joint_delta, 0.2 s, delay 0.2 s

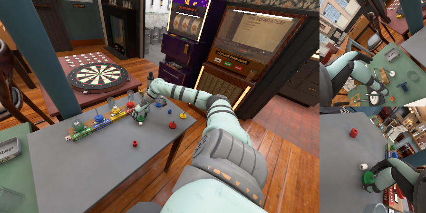R joints 17 75 -14 95 129 -78 -40, 434 -391 14, 0 0 -100, 38 93 0, 34, tips 13 15 105, 18 61 105, 4 62 105. L joints 97 75 -61 113 109 -101 93, 516 205 284, 0 0 -100, -100 0 0, 81, tips 13 10 103, 18 -89 104, 3 -90 105. Torso joints 233. Base. Head -52 37. Camera 118 -70 514, 40 -63 -67, -78 -61 11

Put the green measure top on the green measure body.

R503509503505508496508485t501517496i500489497m500492498
